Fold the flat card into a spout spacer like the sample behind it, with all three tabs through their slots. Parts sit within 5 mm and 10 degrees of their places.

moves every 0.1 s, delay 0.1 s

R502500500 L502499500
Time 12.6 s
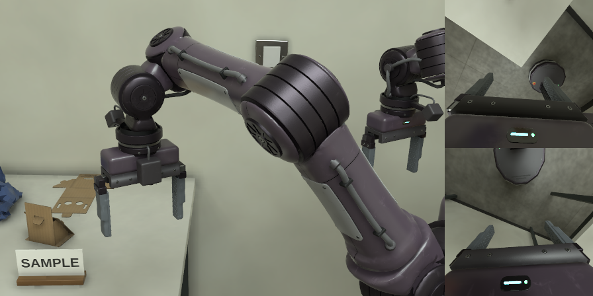C521 R580613501500600500412500452110e660536477 L467613449500600500588500548110e516546392

R501498499 L502498500
R501495499e498496501 L501495499e499496502
R502491500e498491501 L501490499e499491501
R502487500e498486501 L502486500e499487501
R502483499e498483501 L502483500e499484502
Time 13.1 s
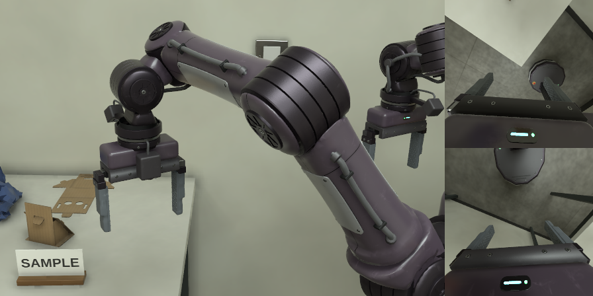C521 R580610501500600500412500452110e660534477 L467610449500600500588500548110e516544392

R501479499e498481500 L502479499e499481503
R501476500e498480499 L501475499e501479504
R501476500e498479498 L501475500e501478504
R502478499e498479499 L502477500e500479503
R502478499e498480500 L502477499e500479503
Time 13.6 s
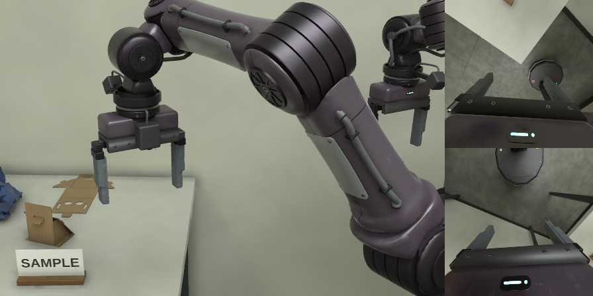C521 R580598501500600500412500452110e660523476 L467597449500600500588500548110e517533392

R502480500e498481501 L501480499e499481502
R501480500e498481501 L501480500e499481502
R501479499e498480501 L502479500e499480503
R502480499e498480501 L502480500e499480502
R502480500e498480501 L502479499e499480502
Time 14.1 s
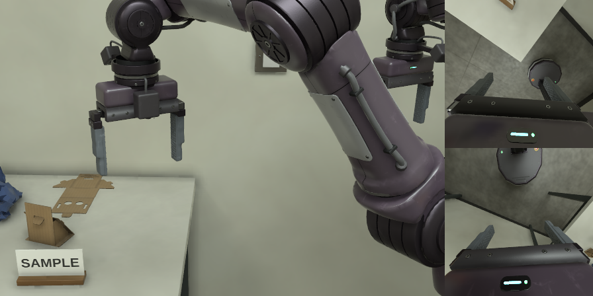C521 R580587500500600500412500452110e660512476 L467586449500600500588500548110e517522393

R502480500e498480501 L502479499e499481501
R502479499e498480500 L502479499e499480502
R501480499e498480501 L501479499e499480502
R501479500e498480501 L501478500e499480503
R502480500e498480501 L502480500e499480503
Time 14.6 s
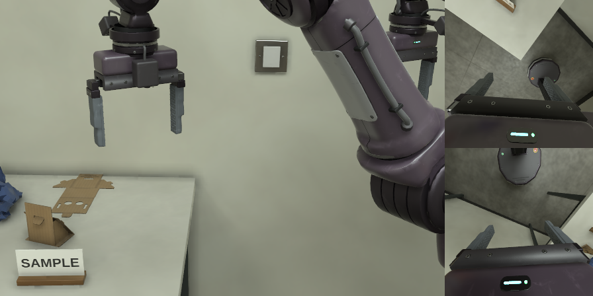C521 R580575500500600500412500452110e660500476 L467575449500600500588500548110e517511392

R502479499e498480500 L502479500e499480502
R502480499e498480501 L502479499e498481502
R502480499e498480501 L502480499e499481502
R502480500e498480500 L502479499e500480502
R501480500e498480500 L502479500e499480503
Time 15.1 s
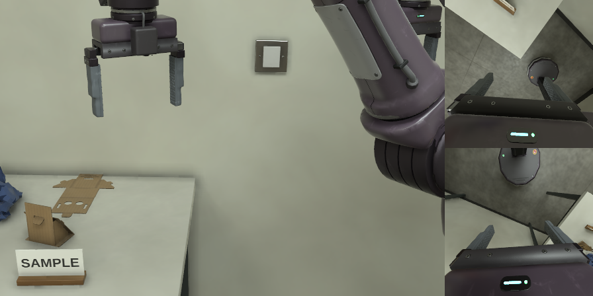C521 R580564500500600500412500452110e660489476 L467564449500600500588500548110e517499392

R501480499e498480501 L502480500e498481502
R502480499e498480501 L501480499e499480502
R502478500e498480501 L501478499e500479503
R502479500e498480501 L502479500e499480502
R502480499e498480501 L503479500e498481502
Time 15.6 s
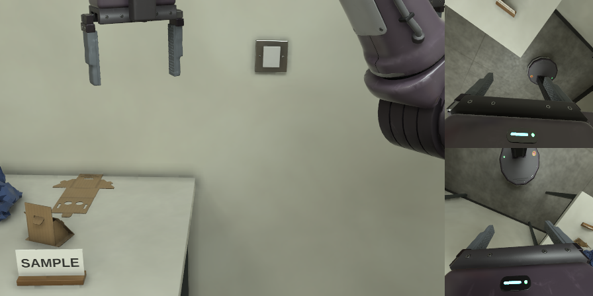C521 R580553501500600500412500452110e660478476 L466552449500600500588500548110e517488392

R502481499e498480501 L502479499e499481502
R502482500e497481502 L501482499e498481501
R502486500e497481504 L502486499e496483499
R501490499e498487503 L502490500e497488500
R501495499e498494501 L502493500e499494502
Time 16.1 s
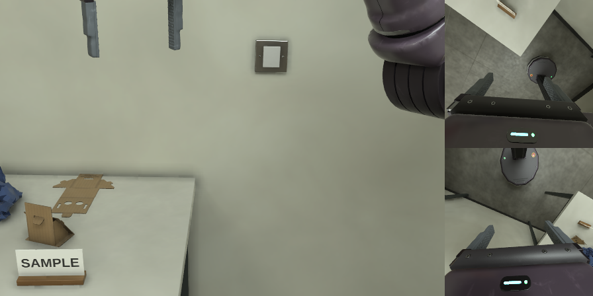C521 R580543501500600500412500452110e660466477 L467543449500600500588500548110e516477392

Re498499500
hold
hold
hold
R502498499500523500460e497504513 L503504495503501501494e500503489
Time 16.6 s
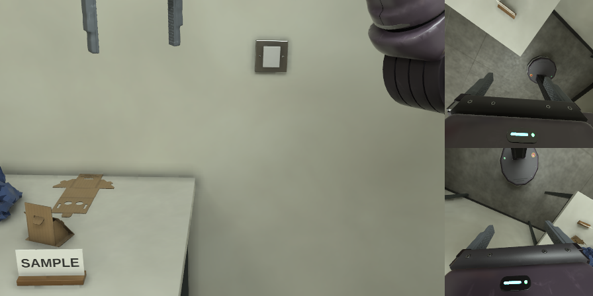C521 R580543501500600500412500452110e660465477 L467542449500600500588500548110e516476392

R502499499500546500460e495510530 L504511491506501501500e500507473
R502499499500553500460e492514537 L508520486509502501500e495518458
R502499499500554500500 L512529484510504501500e495525450
R502499499500554500460 L514535486510505500500e498527454
R502499499501554500460 L516536489509504500500e497530461
